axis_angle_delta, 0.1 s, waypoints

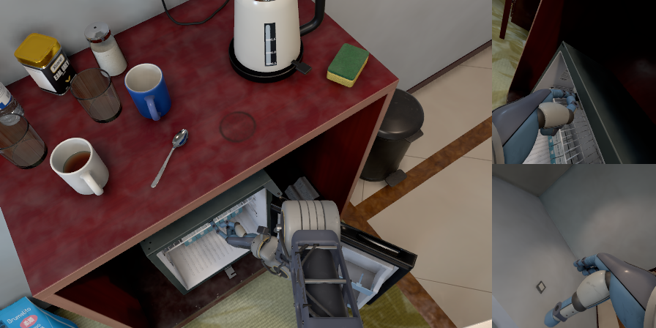R 508 -190 1379, 100 3 -8, 4 -99 9, 81, tips 13 -10 103, 18 89 104, 3 90 105, -11 90 102. L 735 184 600, 99 4 -14, 9 -93 37, 0, tips 28 -65 79, 25 -91 103, 4 -33 53, -9 -31 49. Camera 300 195 1668, 48 -8 -87, -27 -96 -6

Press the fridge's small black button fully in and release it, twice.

right rotation: 0.04 -1.00 -0.01 0.1
left position: -0.2 -0.2 0.0; rotation: 0.05 0.85 0.52 0.2; thumb: 0.0 -0.1 0.0; index: 0.0 -0.1 -0.1; middle: 0.0 0.0 0.0; ring: 0.0 0.0 0.0
